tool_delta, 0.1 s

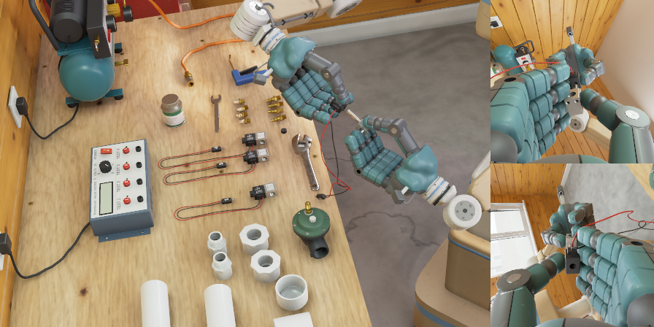R 75 1142 1383, 66 49 -56, -38 87 31, 14, tips 0 -21 179, 43 18 184, 14 18 184, -14 18 184, -43 18 184. L 136 1189 1321, -69 -43 58, 48 -87 -7, 12, tips 0 24 179, 43 -14 183, 14 -14 183, -14 -14 183, -43 -14 183. Camera 2359, -8 69 72, 99 11 0

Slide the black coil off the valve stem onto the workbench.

R500500492500500500486t500538479i500482493m500482493r500482493l500482493 L500500500500500500488t500478492i500511496m500512495r500516492l500511496
